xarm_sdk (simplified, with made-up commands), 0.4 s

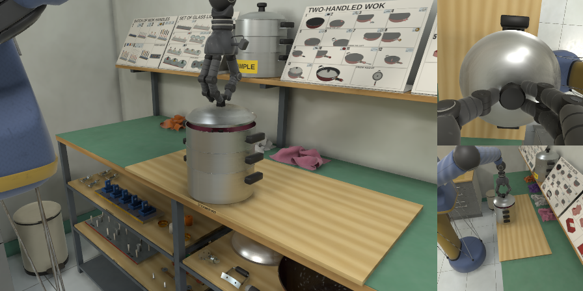R 648 -133 316, -1 0 -100, -100 -2 1, 29, tips 0 -25 175, 15 25 177, -15 27 177. Camera -45 -806 473, 68 67 -31, 70 -71 0
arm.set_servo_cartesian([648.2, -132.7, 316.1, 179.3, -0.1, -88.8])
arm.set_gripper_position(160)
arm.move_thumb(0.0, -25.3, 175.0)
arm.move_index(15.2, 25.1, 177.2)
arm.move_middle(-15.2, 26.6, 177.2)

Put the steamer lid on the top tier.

arm.set_servo_cartesian([646.1, -133.1, 295.9, 178.9, 0.0, -88.8])
arm.set_gripper_position(79)
arm.move_thumb(0.0, -11.3, 170.0)
arm.move_index(15.2, 13.1, 173.2)
arm.move_middle(-15.2, 14.6, 173.3)
